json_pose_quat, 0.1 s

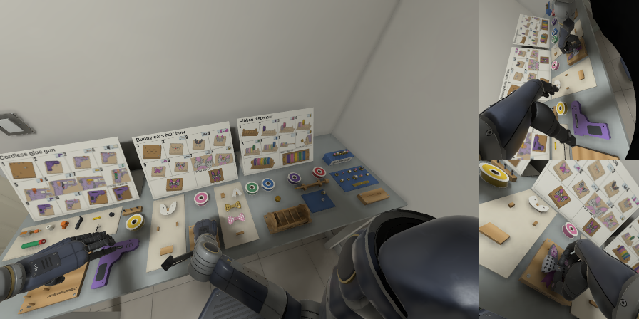R 347 56 23, 6 0 -100, 100 2 6, 7, tips 17 31 106, 18 61 107, 6 45 63, -10 42 56, -22 42 51. L 310 354 179, 27 17 -95, -43 90 4, 96, tips 15 12 123, 21 -106 124, 4 -106 125, -13 -107 122, -28 -104 102. Base. Camera 109 -20 688, 66 -18 -73, -26 -96 0
{"right": {"position": [0.347, 0.056, 0.023], "rotation": [0.024, 0.698, 0.715, 0.021], "gripper": 0.007, "thumb": [0.017, 0.031, 0.106], "index": [0.018, 0.061, 0.107], "middle": [0.006, 0.045, 0.063], "ring": [-0.010, 0.042, 0.056], "little": [-0.022, 0.042, 0.051]}, "left": {"position": [0.310, 0.354, 0.179], "rotation": [0.151, -0.217, 0.963, 0.054], "gripper": 0.096, "thumb": [0.015, 0.012, 0.123], "index": [0.021, -0.106, 0.124], "middle": [0.004, -0.106, 0.125], "ring": [-0.013, -0.107, 0.122], "little": [-0.028, -0.104, 0.102]}, "base": [0.000, 0.000, 0.000]}

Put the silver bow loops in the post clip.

{"right": {"rotation": [0.026, 0.699, 0.715, 0.021], "index": [0.018, 0.060, 0.107], "middle": [0.006, 0.044, 0.063], "ring": [-0.011, 0.042, 0.056], "little": [-0.021, 0.041, 0.052]}}
